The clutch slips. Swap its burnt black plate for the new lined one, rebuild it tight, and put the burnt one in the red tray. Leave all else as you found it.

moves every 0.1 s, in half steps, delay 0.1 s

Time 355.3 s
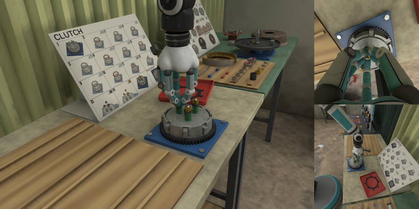C527 R510574402500600499595500469010t500488647i510493647m512507646r493511646l488500646e570437366

Rt500507496i491506495m491494495r503490495l511499495
Rt500500499i500499500m501500500r500499500l500502500
Rt500499500i501500500r499500500l499502500
R504498501m500502500r499500500l499501500
Rt500500499i500501499r499500499l499501499
Rt500499499i501500499m500502499r499501499l498500499
Rt500496499i505499499m502505500r496504499l495498499
Rt500493500i508500499m502509500r494506500l492495500
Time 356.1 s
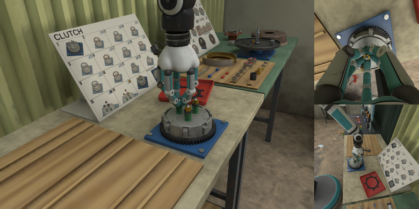C527 R510574402500600500595500469015t500485647i513491647m514508646r492513646l485500646e570437366

Rt500490500i511500500m503512501r493509501l491494500
Rt500489500i512499500m504512501r492510501l490494501
Rt500489500i512498500m505512500r492510500l489495500
Rt500489500i511497500m506511500r491511500l489495500
Rt500489500i511497500m506510500r488515501l489495500
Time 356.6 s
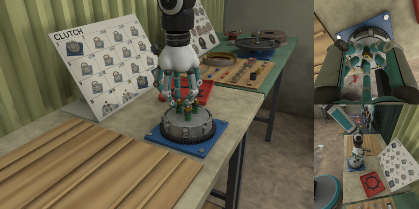C527 R510574403500600500595500469040t500471646i527491646m518523647r485522645l473492646e571437366

Rt500489500i511497500m507510500r485518501l489495500
Rt500489500i512497500m507510500r482520501l489496500
Rt500489500i512496500m507510500r479521500l489496500
Rt500490500i510497500m506508500r477522500l490497500
Rr481516499
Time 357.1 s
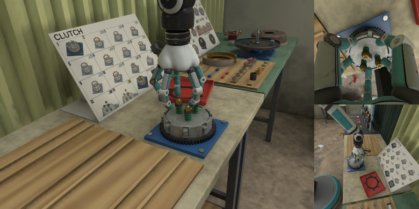C527 R511574403500600499595500469079t500453647i544486646m528538647r475542645l457486646e571437366

Rr496502500
Rr507491502
R502496501m500501500r510488502
R502494501r508491501
R503484499
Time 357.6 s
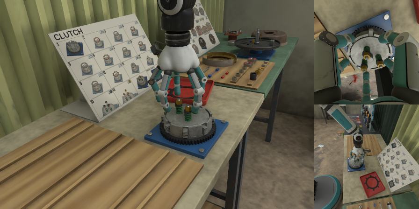C527 R510574402500600500595500469094t500447647i550484646m531542646r464548646l450484646e570437366

R502470501r504496500
R509450497500490500500r503496500
R522434490500478500500r501498500
R538426480500464500500
R553428472500454500500
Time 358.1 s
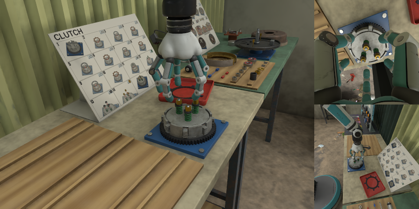C527 R512564401500600500597500476090t500447647i550484646m531543646r469543646l450484646e576431363

R551444472500454500500
R536464480500462500500r500501500
R520482489499476497500
hold
hold
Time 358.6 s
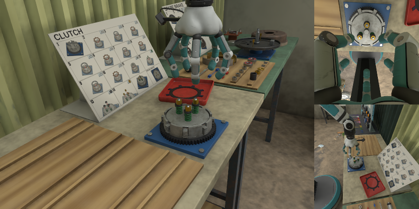C527 R522552395500600500599500511090t500447647i550484646m531543646r469543646l450484646e587422355

hold
hold
hold
hold
hold
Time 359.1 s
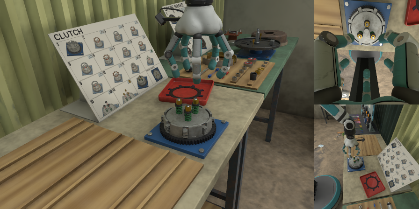C527 R522552395500600500599500511090t500447647i550484646m531543646r469543646l450484646e587422355

hold
hold
hold
hold
hold
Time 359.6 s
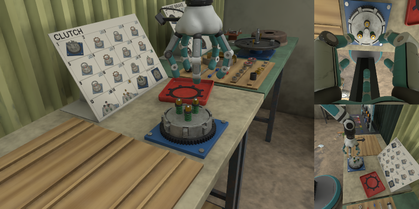C527 R522552395500600500599500511090t500447647i550484646m531543646r469543646l450484646e587422356

done
